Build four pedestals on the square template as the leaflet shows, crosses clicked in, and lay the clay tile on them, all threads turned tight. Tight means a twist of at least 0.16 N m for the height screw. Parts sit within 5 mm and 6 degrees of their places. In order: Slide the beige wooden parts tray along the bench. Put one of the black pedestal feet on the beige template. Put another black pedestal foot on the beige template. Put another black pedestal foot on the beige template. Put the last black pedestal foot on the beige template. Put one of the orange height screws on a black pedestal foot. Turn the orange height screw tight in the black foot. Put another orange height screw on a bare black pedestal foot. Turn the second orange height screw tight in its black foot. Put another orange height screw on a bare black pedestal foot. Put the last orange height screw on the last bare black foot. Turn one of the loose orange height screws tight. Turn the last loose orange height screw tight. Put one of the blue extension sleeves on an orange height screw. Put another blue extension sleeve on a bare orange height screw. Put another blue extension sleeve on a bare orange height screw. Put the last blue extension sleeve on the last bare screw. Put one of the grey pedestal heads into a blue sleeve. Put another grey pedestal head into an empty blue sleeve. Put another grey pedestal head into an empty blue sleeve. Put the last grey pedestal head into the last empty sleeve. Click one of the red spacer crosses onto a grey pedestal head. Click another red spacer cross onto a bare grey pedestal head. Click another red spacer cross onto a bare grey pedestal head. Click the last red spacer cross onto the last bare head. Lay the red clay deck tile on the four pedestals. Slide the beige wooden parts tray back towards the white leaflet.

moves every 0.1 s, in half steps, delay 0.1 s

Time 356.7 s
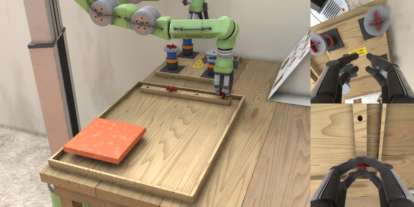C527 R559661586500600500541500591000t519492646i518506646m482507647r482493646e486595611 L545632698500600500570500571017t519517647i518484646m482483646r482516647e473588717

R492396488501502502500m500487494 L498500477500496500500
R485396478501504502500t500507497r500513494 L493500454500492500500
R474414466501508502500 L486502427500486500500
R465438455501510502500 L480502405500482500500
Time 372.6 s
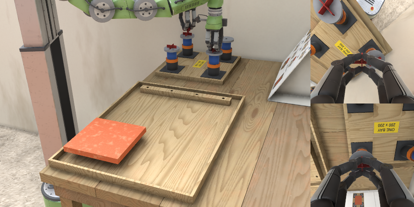C527 R558641653500600501544499590000t518495644i518505644m482505645r482495645e484588635 L533632710501600500462501592000t518506647i518492646m482493646r482506646e463598714

hold
hold
hold
hold
R500508500
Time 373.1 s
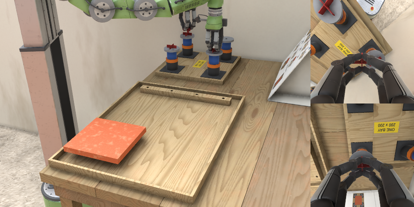C527 R558641653500600501544499590000t518495644i518505644m482505645r482495645e485588635 L533632710501600500462501592000t518506647i518492646m482493646r482506646e463598714

R500514500
R502512499500498500500
Rt500529479i500458465m500457463r500543464
Rt500511494i500483491m500482491r500518491
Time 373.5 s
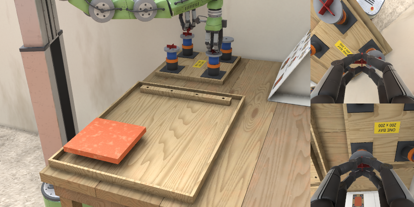C527 R558642654500600500544499590000t518495644i518505644m482505645r482495645e484589635 L533632710501600500462501592000t518506647i518492646m482493646r482506646e463598714

Rt500499500i500500501m500500501r500500501
R502502499t500499500i500501500m500501500r500499500
Rt500499499i500501499m500501499r500499499
Rt500499499i500501499m500501499r500499499
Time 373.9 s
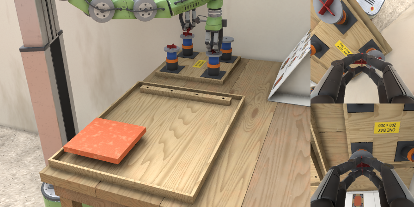C527 R558642654500600500543499590000t518492645i518507646m482507646r482492646e484589635 L533632710501600500462501592000t518506647i518492646m482493646r482506646e463598714

Rt500495500i500506500m500506500r500494500
R503500496t500492502i500509501m500509500r500492500
R503494496t500492502r500492500
R503480496t500496502i500505501m500505501r500496501
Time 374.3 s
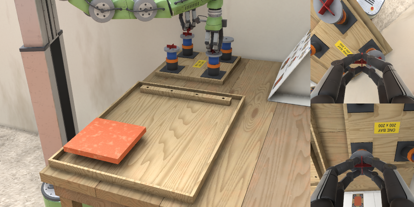C527 R558641653500600500543499590012t518486645i518513646m482513646r482486646e484589635 L533632710501600500462501592000t518506647i518492646m482493646r482506646e463598714

R502464499 L505500497
R504456498 L519500497
R504458498 L538500497
R503476496 L562502494
